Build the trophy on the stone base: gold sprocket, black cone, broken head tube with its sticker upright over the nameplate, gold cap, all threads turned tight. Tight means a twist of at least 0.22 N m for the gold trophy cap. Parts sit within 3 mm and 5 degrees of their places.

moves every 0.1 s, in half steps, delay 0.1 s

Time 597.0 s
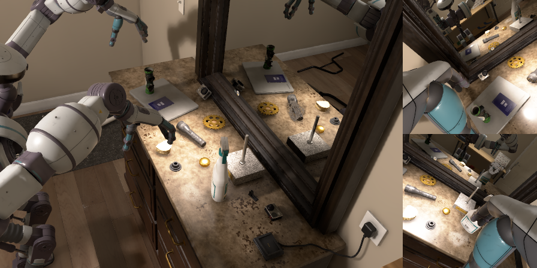C541 R467715485499600500592501538119t521486652i530630654m506630655e384682378 L433700628500600499408499462119t521514652i530370654m506370654e331695687

hold
R500496500 L500496500e508508501
R498484500e496484499 L498484498e522514500
R498470500e494468501 L498470498e531512499
R498456500e492454501 L498456498e533504495
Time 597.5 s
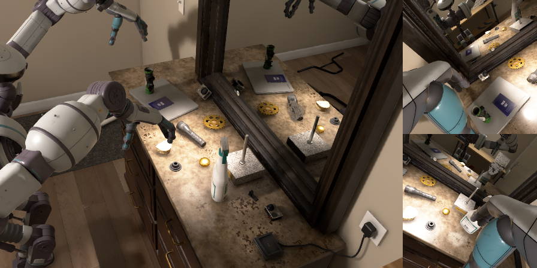C541 R467711485499600500592500538119t521486652i530630654m506630655e383678379 L433696627500600499408499462119t521514652i530370654m506370654e334697687

R498446500500500498500e491446503 L498446500e534494491
R500444500e491444503 L500444500e532486491
R500448500e493446503 L500448500502500500500e526480490
R500454498e493448503 L500452498e517478493
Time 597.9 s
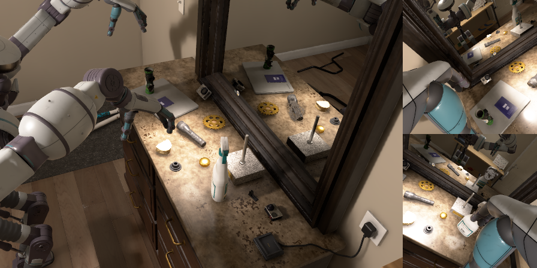C541 R467700485500600501592500538119t521486652i530630654m506630655e381667379 L432685628500600499408500462119t521514652i530370654m506370654e340694685

R500456500e494450501 L500456498e515476492
R500458500e494450501 L500458498500500500500e511474494
R500454500e494448501 L500454500e513474492
R500454500e494448501 L500454500e513474492
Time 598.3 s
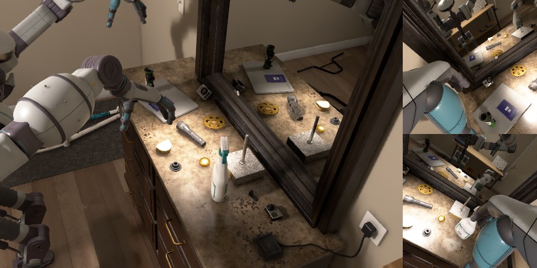C541 R467691485500600500592500538119t521486652i530630654m506630655e380656380 L432676627500600499408500462119t521514652i530370654m506370654e343689683

R500452500e493446503 L500452500e514472490
R500456500e493448503 L502458500e514476490
R500462500e494450501 L502462500e514480490
R502470500e496452501 L502472498e512486490
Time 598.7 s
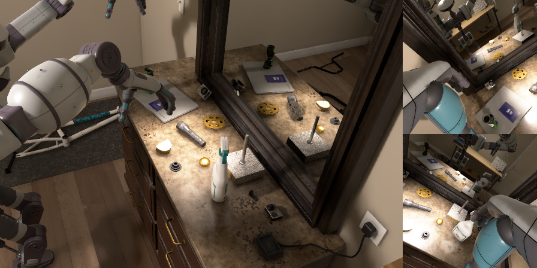C541 R467681485500600501592500538119t521486652i530630654m506630655e379645380 L432666627500600499407500462119t521514652i530370654m506370654e346684681

R504482501500500502500e500460500 L504484501e511496492
R504496503e502480500 L504498501500500502500e515510492
R502504502e502496500 Le513512494
hold
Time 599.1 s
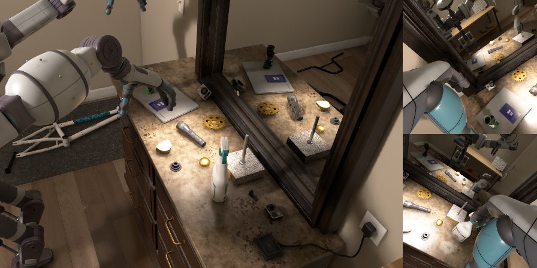C541 R467680486499600500592501538119t521486652i530630654m506630655e379640381 L433665628499600498408499462119t521514652i530370654m506370654e349685680

hold
R498496498
L498498500
B500498500
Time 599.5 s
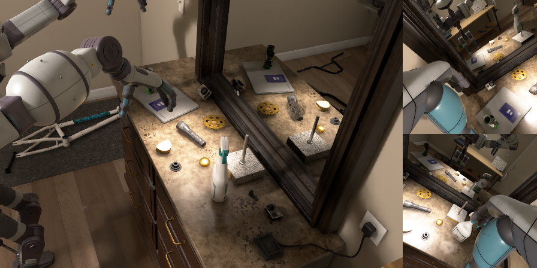C541 R467680485499600500592501538119t521486652i530630654m506630655e379640380 L433665627500600499408499462119t521514652i530370654m506370654e349685680

B501494500
B501489500
B501484500
B502480500
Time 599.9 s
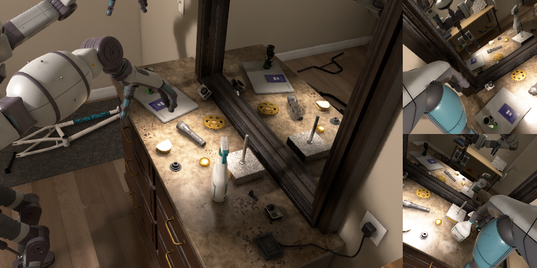C541 R469680482499600500592501538119t521486652i530630654m506630655e381640377 L435665625500600498408499462119t521514652i530370654m506370654e351685676

B503477500
B503474500
B503471499
B503468499
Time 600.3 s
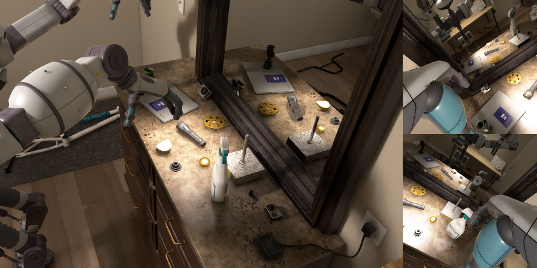C541 R474680473499600500592501538119t521486652i530630654m506630655e386640368 L440665615500600499408499462119t521514652i530370654m506370654e356685667

B503465500
B503463500
B504461500
B504460499
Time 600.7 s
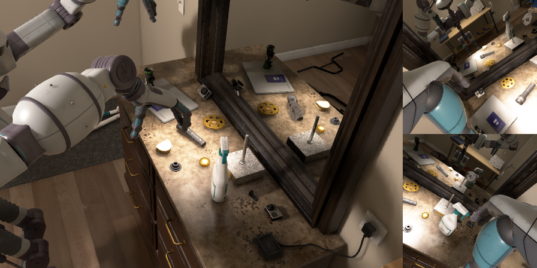C541 R481680459499600500592501538119t521486652i530630654m506630655e392640354 L447665601500600499407499462119t521514652i530370654m506370654e363685653

B504460500
B504460500
B504461500
B504462499
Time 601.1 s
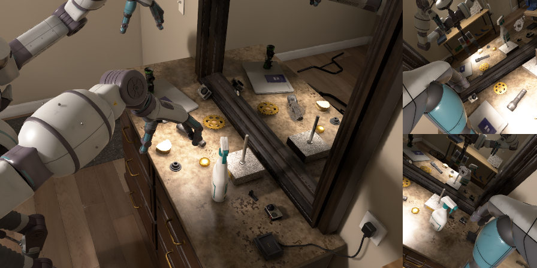C541 R489680444499600500592501538119t521486652i530630654m506630655e400640339 L455665586500600499407499462119t521514652i530370654m506370654e371685639

B504463499
B504464500
B503466500
B503469500
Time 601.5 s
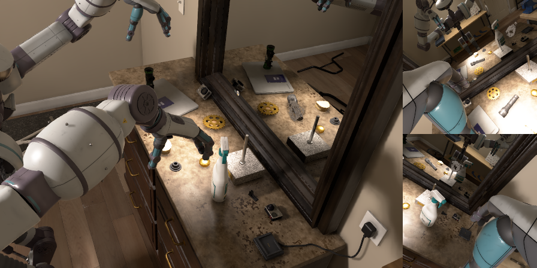C541 R496680430499600500593501538119t521486652i530630654m506630655e407640326 L462665573499600499407499462119t521514652i530370654m506370654e379685625

B503473500
B502476500
B502480500
B502484500
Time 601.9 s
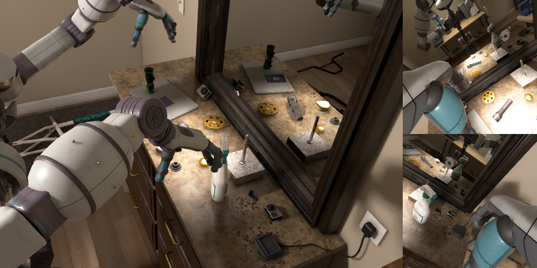C541 R501680422499600501593501538119t521486652i530630654m506630655e411640318 L467665564499600499407499462119t521514652i530370654m506370654e382685618

B501488500
B500492500
hold
hold
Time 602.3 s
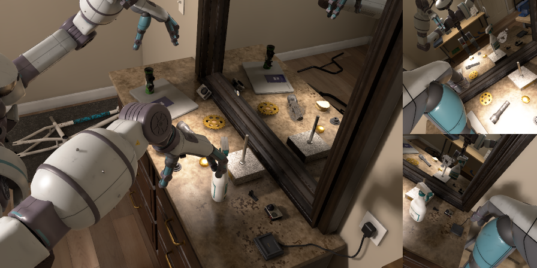C541 R503680418499600501593501538119t521486652i530630654m506630655e413640313 L469665560499600499407499462119t521514652i530370654m506370654e385685613

hold
hold
hold
hold
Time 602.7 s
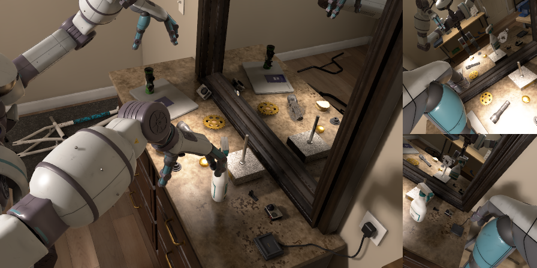C541 R502680418499600500593501538119t521486652i530630654m506630655e413640314 L468665561500600499407499462119t521514652i530370654m506370654e385685613

hold
hold
hold
hold
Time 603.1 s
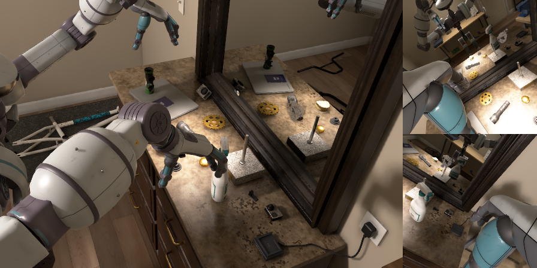C541 R502680418499600500593501538119t521486652i530630654m506630655e413640314 L469665560500600499407499462119t521514652i530370654m506370654e385685613

Li499500500m500506500
Li496500500m500535495
Li494500499m501565470
Li493500499m502561449
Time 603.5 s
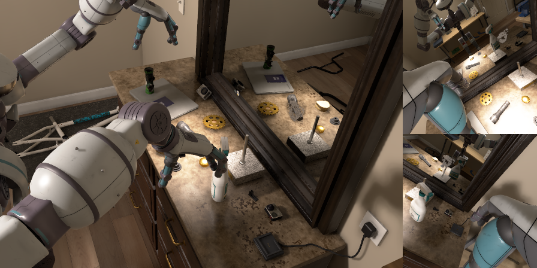C541 R502680418499600500593501538119t521486652i530630654m506630655e413640314 L469665560500600499407499462102t521514652i526371653m506411646e385685613

Lm503534449
Lm502511470
hold
Lm500501496
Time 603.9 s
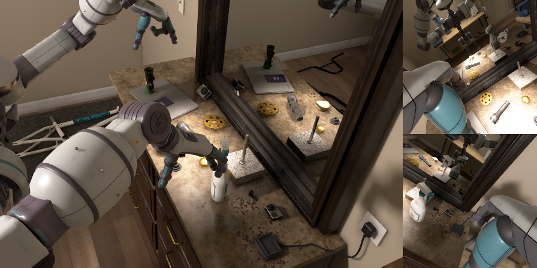C541 R502680418499600500593501538119t521486652i530630654m506630655e413640314 L469665561500600499407499462085t522514652i521370653m509446595e385685613

hold
hold
L506504501498498500500
L522516503496494497500e498504502
L543534509493488495500e495510503
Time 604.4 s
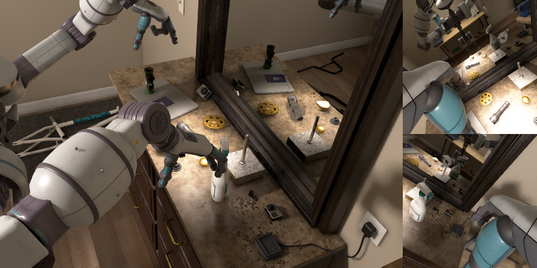C541 R502680418499600500593501538119t521486652i530630654m506630655e413640314 L470666561500600498408499461085t522514652i521371653m508446593e385685613

L567552515489482492500e493514505
L586574522485478490500e491520507
L602594531484472487500e489524508
L611616542482468483500e482526511
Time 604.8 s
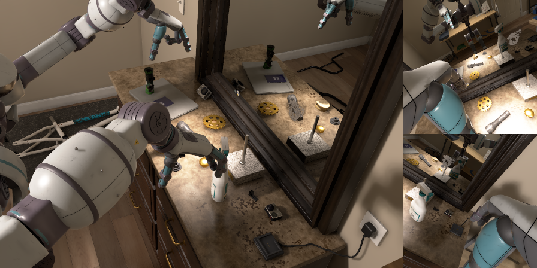C541 R502680418499600500593501538119t521486652i530630654m506630655e413640314 L487680565507599489415500447085t522514652i521371653m508446593e384688614

L613634555483466481500e475530514
L607652564483466479500e478536513
L596664570483468477500e473538514
L581674576485470477500e469538515
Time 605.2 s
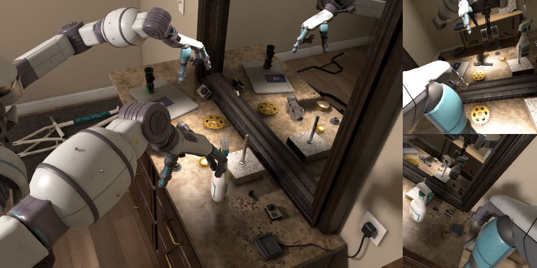C541 R502680418499600500593501538119t521486652i530630654m506630655e413640313 L510710576522596481431502428085t522514652i521371653m508446593e380695616

L562674579487472480500e467536515
L543670576487476480500e472534512
L525658569489482482500e468530513
L511642560490486484500e474526510
